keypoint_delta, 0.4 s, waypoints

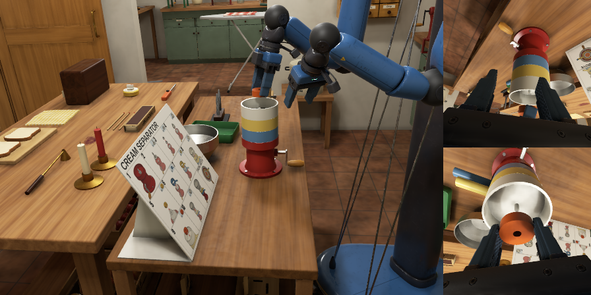R 101 383 1242, -25 96 -10, 38 0 -93, 49. L 203 384 1125, -19 87 46, -93 -1 -37, 60. Base. Camera 664, -2 42 91, 100 6 0

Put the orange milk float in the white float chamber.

R497511496505500494498501511 L500500500 B500500500
